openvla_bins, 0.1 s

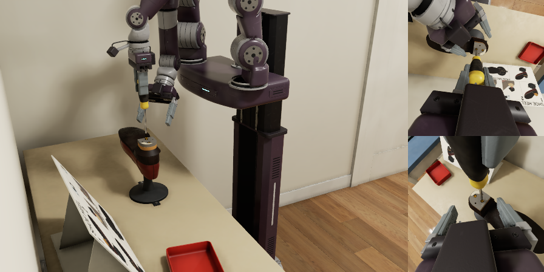R -168 -55 1424, -21 92 -33, -95 -12 29, 94. L -199 -149 1353, 1 92 40, 41 36 -84, 29. Base. Camera 795, -1 -92 -40

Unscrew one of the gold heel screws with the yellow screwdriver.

128 128 128 128 128 128 254 128 129 128 128 95 114 0 128 128 128
